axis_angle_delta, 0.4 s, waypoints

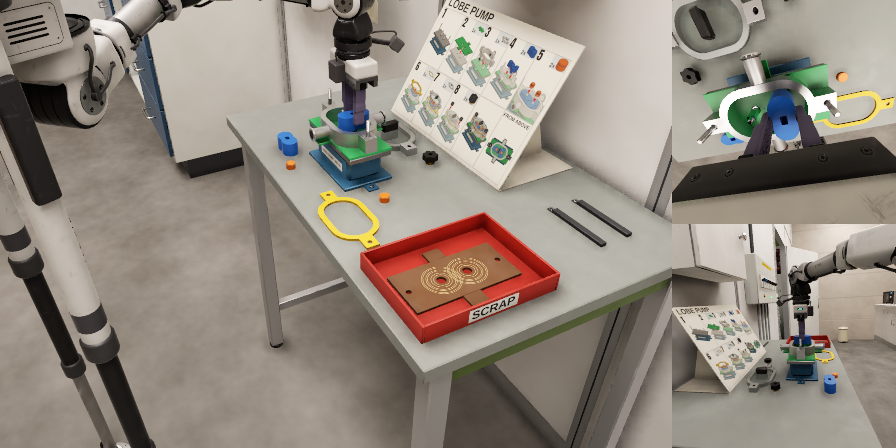R 697 -205 131, 0 0 -100, -34 -94 0, 33. Camera -76 -941 633, 56 58 -58, 70 -71 -3

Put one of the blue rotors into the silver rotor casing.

position: 0.0 0.0 -0.8; rotation: -0.85 -0.43 0.30 0.1; gripper: 0.0
